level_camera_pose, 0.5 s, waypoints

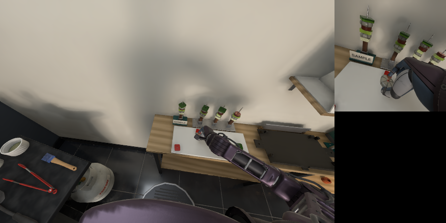R 175 576 286, -30 94 17, 42 -2 91, 19, tips 12 17 104, 13 60 105, 6 36 55, -8 34 50, -18 33 45. Base. Head 8 52. Camera 649, 0 79 62, 100 0 0
R544644321470594517542498591019t500500500i500500500m500500500r500500500l500500500 B500500500 E500500

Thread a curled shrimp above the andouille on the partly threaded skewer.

R567626327473594521554497584004t501509498i501492499m500500499r500501498l500501499
